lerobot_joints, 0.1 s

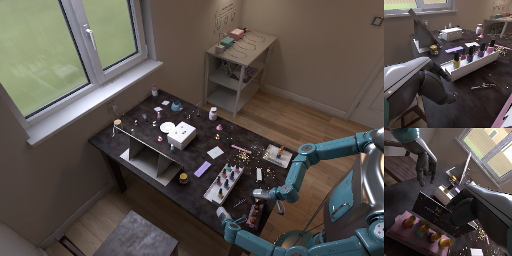R joints 59 -4 -86 81 10 -88 88, 475 94 884, 12 1 -99, 99 -6 11, 0, tips 17 39 124, 22 49 125, 5 50 125. L joints 54 29 -56 45 108 -46 -24, 591 189 838, -19 -56 -80, -95 31 0, 21, tips 15 -21 124, 15 -73 126, 7 -43 74. Torso joints 355. Base. Camera 522 787 2058, 31 -64 -71, -90 -44 0
{"right_j1.pos": 59.0, "right_j2.pos": -3.9, "right_j3.pos": -85.8, "right_j4.pos": 81.4, "right_j5.pos": 9.8, "right_j6.pos": -87.7, "right_j7.pos": 88.2, "right_grip.pos": 0, "right_thumb_x.pos": 16.7, "right_thumb_y.pos": 39.0, "right_thumb_z.pos": 123.7, "right_index_x.pos": 21.5, "right_index_y.pos": 48.8, "right_index_z.pos": 125.2, "right_middle_x.pos": 5.1, "right_middle_y.pos": 49.7, "right_middle_z.pos": 125.0, "left_j1.pos": 53.9, "left_j2.pos": 28.8, "left_j3.pos": -55.9, "left_j4.pos": 44.6, "left_j5.pos": 107.7, "left_j6.pos": -45.8, "left_j7.pos": -23.6, "left_grip.pos": 22, "left_thumb_x.pos": 15.0, "left_thumb_y.pos": -21.3, "left_thumb_z.pos": 124.3, "left_index_x.pos": 15.2, "left_index_y.pos": -72.6, "left_index_z.pos": 125.7, "left_middle_x.pos": 6.6, "left_middle_y.pos": -43.0, "left_middle_z.pos": 73.9, "t1.pos": 355.1, "forward.pos": 0.0, "left.pos": 0.0, "turn_left.pos": 0.0}

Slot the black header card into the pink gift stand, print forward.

{"right_j1.pos": 59.0, "right_j2.pos": -3.8, "right_j3.pos": -85.9, "right_j4.pos": 81.2, "right_j5.pos": 9.9, "right_j6.pos": -87.1, "right_j7.pos": 87.9, "right_grip.pos": 0, "right_thumb_x.pos": 22.8, "right_thumb_y.pos": 70.2, "right_thumb_z.pos": 107.6, "right_index_x.pos": 17.9, "right_index_y.pos": 25.8, "right_index_z.pos": 113.2, "right_middle_x.pos": 5.0, "right_middle_y.pos": 40.6, "right_middle_z.pos": 120.0, "left_j1.pos": 53.9, "left_j2.pos": 28.7, "left_j3.pos": -55.9, "left_j4.pos": 44.6, "left_j5.pos": 107.7, "left_j6.pos": -45.8, "left_j7.pos": -23.6, "left_grip.pos": 23, "left_thumb_x.pos": 15.1, "left_thumb_y.pos": -21.2, "left_thumb_z.pos": 124.3, "left_index_x.pos": 15.2, "left_index_y.pos": -71.6, "left_index_z.pos": 125.7, "left_middle_x.pos": 6.6, "left_middle_y.pos": -42.8, "left_middle_z.pos": 73.4, "t1.pos": 355.1, "forward.pos": 0.0, "left.pos": 0.0, "turn_left.pos": 0.0}
